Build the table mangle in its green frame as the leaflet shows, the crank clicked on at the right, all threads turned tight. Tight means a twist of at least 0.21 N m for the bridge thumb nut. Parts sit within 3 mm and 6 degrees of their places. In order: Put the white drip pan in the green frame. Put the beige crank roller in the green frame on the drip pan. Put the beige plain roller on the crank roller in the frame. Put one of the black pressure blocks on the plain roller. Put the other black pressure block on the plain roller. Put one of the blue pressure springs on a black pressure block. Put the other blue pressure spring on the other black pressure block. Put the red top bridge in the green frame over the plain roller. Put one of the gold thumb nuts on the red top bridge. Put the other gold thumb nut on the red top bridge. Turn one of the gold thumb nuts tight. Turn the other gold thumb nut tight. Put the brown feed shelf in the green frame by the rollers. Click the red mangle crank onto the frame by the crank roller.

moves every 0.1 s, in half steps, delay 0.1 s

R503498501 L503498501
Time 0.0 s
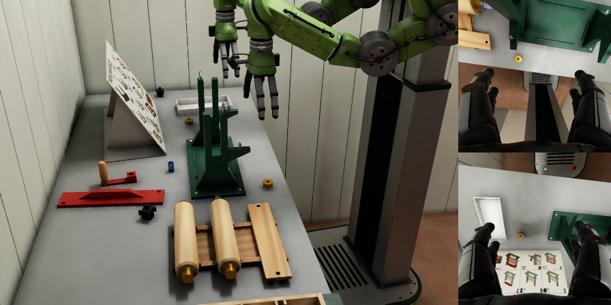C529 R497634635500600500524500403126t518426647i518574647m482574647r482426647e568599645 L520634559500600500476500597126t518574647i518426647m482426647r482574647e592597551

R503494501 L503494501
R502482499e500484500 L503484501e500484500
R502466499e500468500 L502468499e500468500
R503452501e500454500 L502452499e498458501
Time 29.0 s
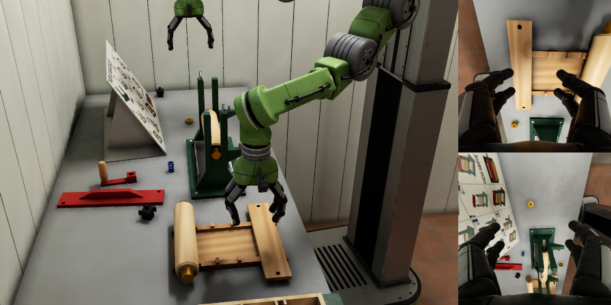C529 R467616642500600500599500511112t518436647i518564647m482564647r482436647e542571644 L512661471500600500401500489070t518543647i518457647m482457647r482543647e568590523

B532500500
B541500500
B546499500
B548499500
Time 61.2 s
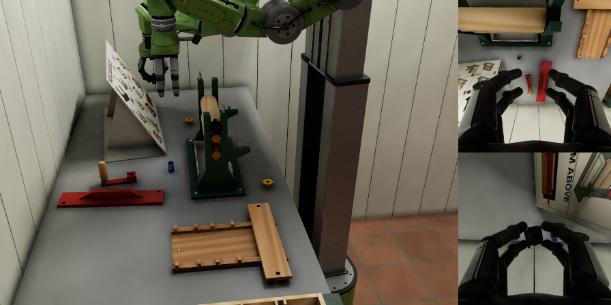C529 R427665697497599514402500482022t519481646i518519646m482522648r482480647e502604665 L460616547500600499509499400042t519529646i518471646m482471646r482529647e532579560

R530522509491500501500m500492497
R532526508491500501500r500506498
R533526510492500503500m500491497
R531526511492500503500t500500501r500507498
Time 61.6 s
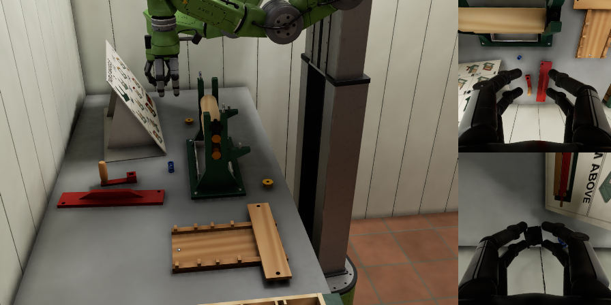C529 R433670699497600507402498482022t519481646i518519646m482521647r482480647e506605665 L460616547500600499509499400042t519529646i518471646m482471646r482529647e532579560

R530526509492500503500m500491498
R530528509493500500500
R527528508494500502500t499500500m500490498r500508498
R521530506494500502500m500490497r500508497
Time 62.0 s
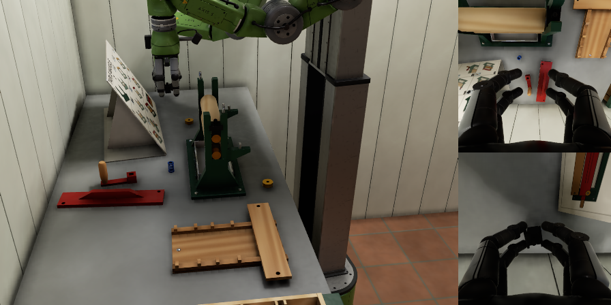C529 R439676701496600502402496483022t519481647i518519646m482521647r482479647e510606665 L460616547500600499509499400042t519529646i518471646m482471646r482529647e532579560

R514528503r500509497
R506522501t500500499m500490496
R503516501m500489496
R502512499
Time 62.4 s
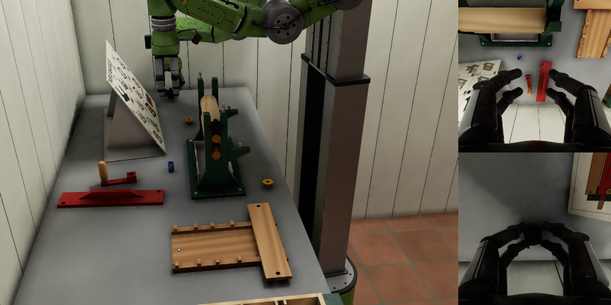C529 R441682702495600499402495483022t518481647i518519646m482520647r482479647e511607665 L460616547500600499509499400042t519529646i518471646m482471646r482529647e532579560

R502506499r500510497
hold
R503500501t500501500m500489497r500511497
Rr500511496
Rm500488496
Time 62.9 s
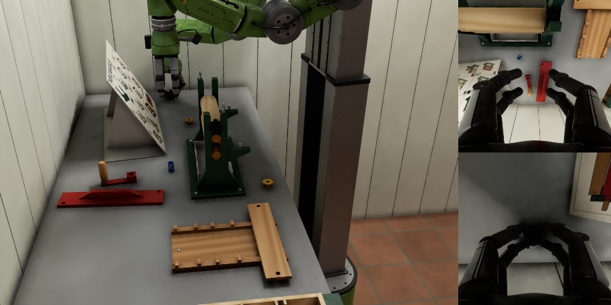C529 R441683702495600500402495483022t518481646i518519646m482520647r482479647e510607665 L460616547500600499509499400042t519529646i518471646m482471646r482528647e532579560

Rr500512496
R502500499
Rm500487496
hold
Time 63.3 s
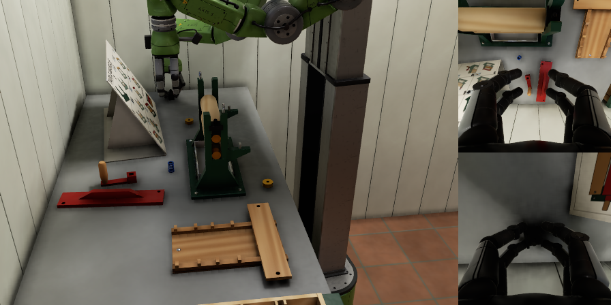C529 R441683702495600500402495483022t518481646i518519646m482521647r482480647e510607665 L460616547500600499509499400042t519529646i518471646m482471646r482529647e532579560

hold
Rt500493500i500506500m500493496r500506497
Rt500486500i500512500m500500497r500499498
Rt500485500m500502497r500497498
Rt500493500m500503499r500496499
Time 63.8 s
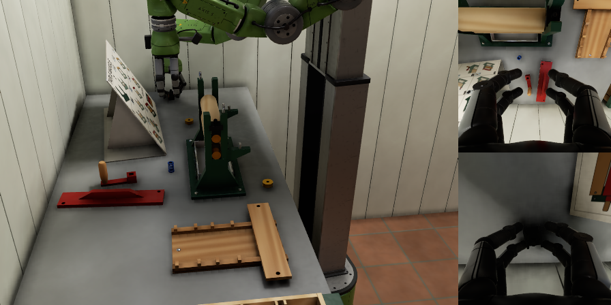C529 R441684701495600500402495483039t518471647i518526646m482521645r482478645e511607665 L460616547500600499509499400042t519529646i518471646m482471646r482528647e532579560

Rt501500500m500504500r500496500
Rt500503500m500507501r500494501
Rm500507502
Rr500496501
